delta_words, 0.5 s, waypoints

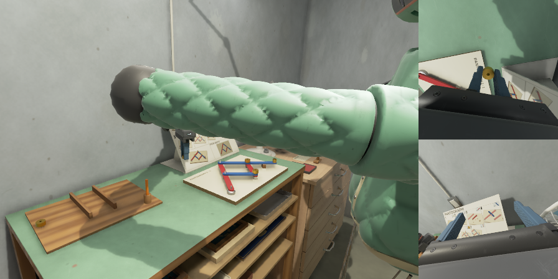R 202 163 1366, -92 7 40, 40 23 89, 110. L -100 355 995, 0 100 0, -41 0 91, 24. Camera 1345, 0 28 96, 100 0 0

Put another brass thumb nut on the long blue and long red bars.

R right 0 L right 122 down 2 away 82 ccw 19 close 24
